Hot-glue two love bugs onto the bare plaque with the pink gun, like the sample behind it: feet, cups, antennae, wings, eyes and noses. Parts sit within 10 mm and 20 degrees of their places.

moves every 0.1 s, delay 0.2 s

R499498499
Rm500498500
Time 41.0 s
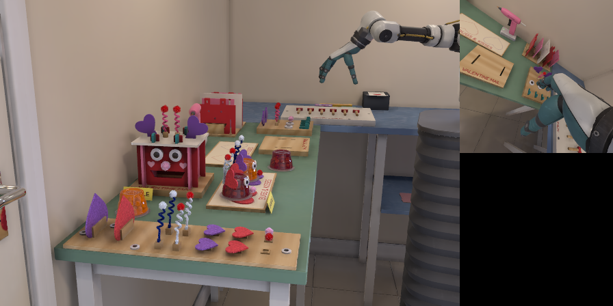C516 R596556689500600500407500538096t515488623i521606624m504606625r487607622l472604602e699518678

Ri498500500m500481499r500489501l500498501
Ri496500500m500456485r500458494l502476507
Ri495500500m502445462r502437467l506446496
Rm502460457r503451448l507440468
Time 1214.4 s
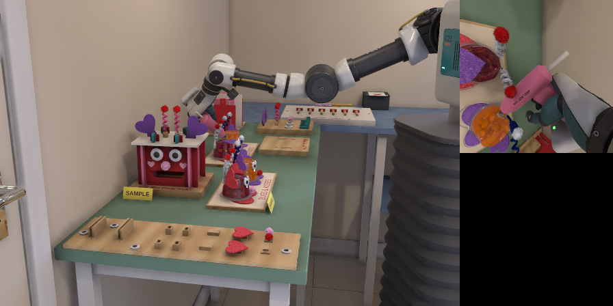C516 R479590648513581557414537466000t516519624i519532590m505533589r491524573l482524583e567548608

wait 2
R500497500
R498497503
R497494503
R500491501
R503489499
R504489499
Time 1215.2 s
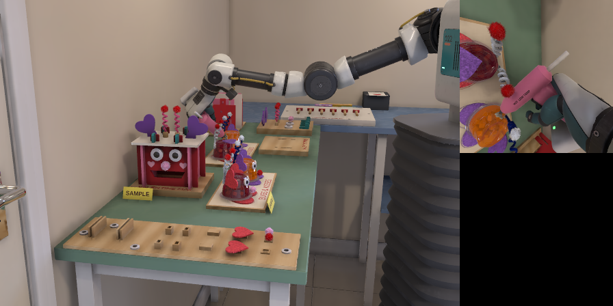C516 R478590649513581557414537466000t516519624i519532590m505533589r491524573l482524583e566545608

R503490500
hold
hold
hold
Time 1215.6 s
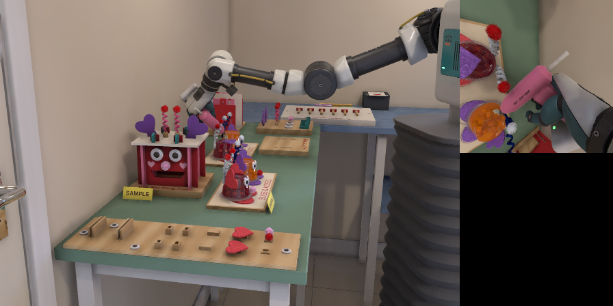C516 R478587649513581557414537466000t516519624i519532590m505533589r491524573l482524583e566545608

Ri500501506m500502508
Rm500505510
Ri500502506m500507511
Ri500501505m500505508
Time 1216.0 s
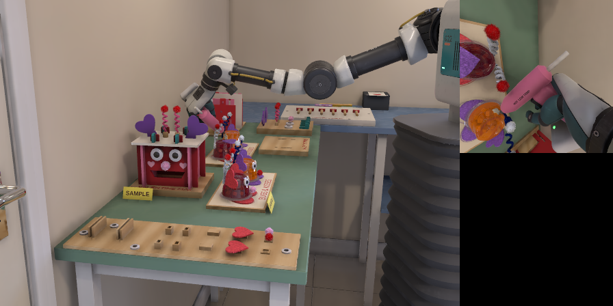C516 R478587649513581557414537466000t517519624i520533596m505535596r491524574l482524584e566545608

Rm500499504
Rt500501500i500500504m500496499
hold
hold
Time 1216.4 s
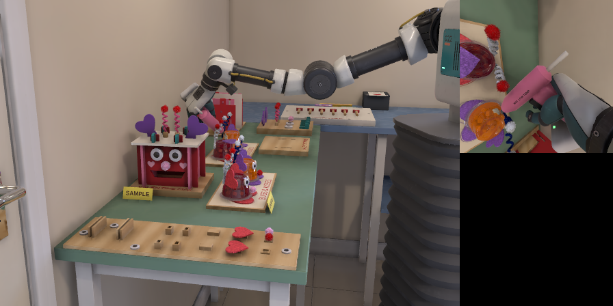C516 R478587649513581557414537466001t517519624i520534602m505537603r491524574l482524584e566545608

hold
R496491491
R488483482503496500500
R479472472516479499500
R478466470530461497500
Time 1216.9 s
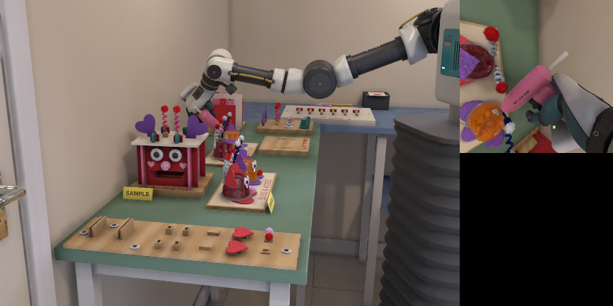C516 R477586648513581557414537466000t517519624i519534603m505536602r491524574l482524584e566544608

R491464477539451490500
R510464493542451483500
R530469511542456478500
R544475523541460476500
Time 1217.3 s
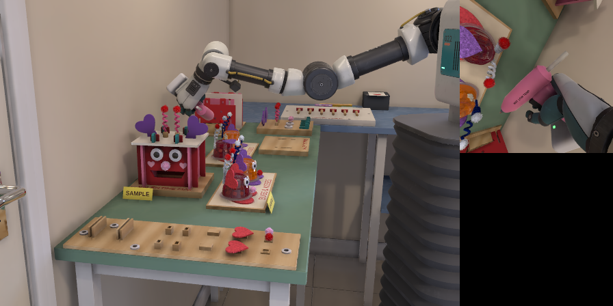C516 R469573640484555582439560448000t517519624i519534603m505536601r491524574l482524584e564544599

R556483533539465476500
R563489540537467476500
R568494544536470475500
R569498541536473474500
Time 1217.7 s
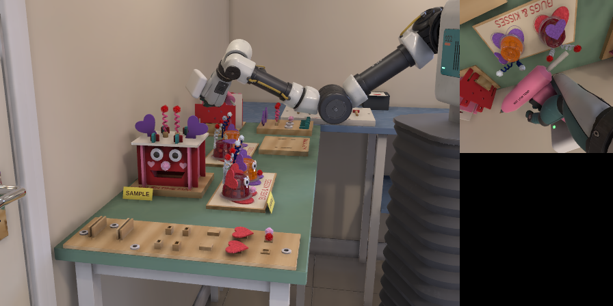C516 R484564649449519584486594470000t517519624i519534603m505536601r491524574l482524584e575562602

R569501537537477474500
R566505530538479474500
R562510523541482474500
R557514517543484475500
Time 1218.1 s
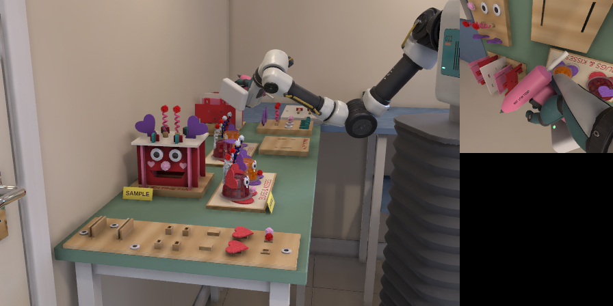C516 R509563663426503567520596519000t517519624i519534603m505536601r491524574l482524584e600576622

R554520511545484476500
R551525506546484476500
R547531501549483475500
R536534499553482474500
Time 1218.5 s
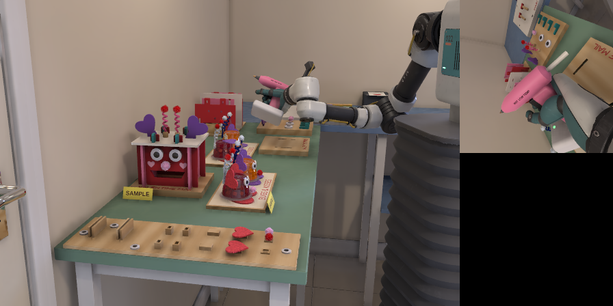C516 R532571669411497545537552577000t517519624i519534603m505536601r491524574l482524584e638575643

R524533497547484477500
R511527497529490486500
R503515497
R499506498
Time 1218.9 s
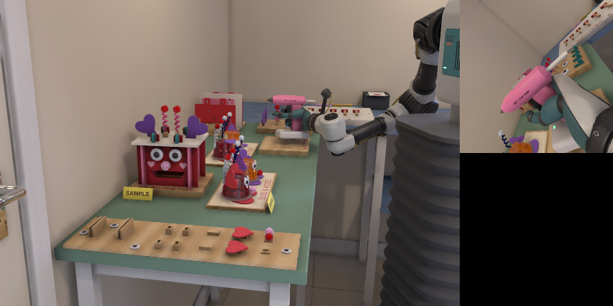C516 R542583668404502526526494596000t517519624i519534603m505535601r491524574l482524584e653570648

R499501499
hold
hold
Rt500501500r500501498l502499498
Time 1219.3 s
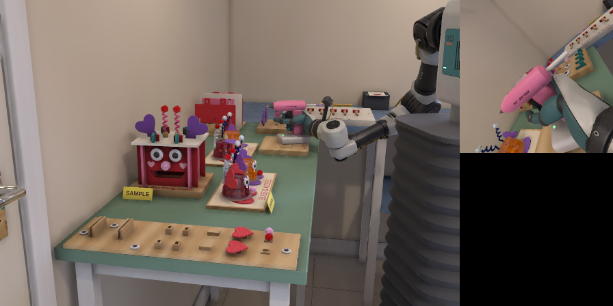C516 R542585667403503525524489596000t517519624i519534603m505536601r491524574l482524584e655570647

Rt500501500r500500499l500499500
Rt500498500i500502501m500502501r499501501l499501501
Rt500496500i500504501m500504501r499503501l499502501
Rt499489500i502517511m500516509r498511515l498511509
Rt500475500i502533519m499536519r497545541l497541525
R509498497t501473498i502537519m499541519r496568540l498555522
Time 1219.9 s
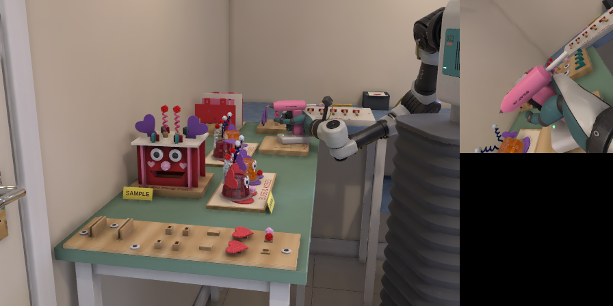C516 R542586667403504525524489596007t517516624i520537604m505539603r491526577l479526586e655570647

R528495491t499477496i500535510r498549524l497546511
R546493486t498492498i499523503m500520504r500517504l496527499
R555491484t498506501i499514500m500512502r500505501l497512498
R547491486t499514502m500508501r500505501l497509498
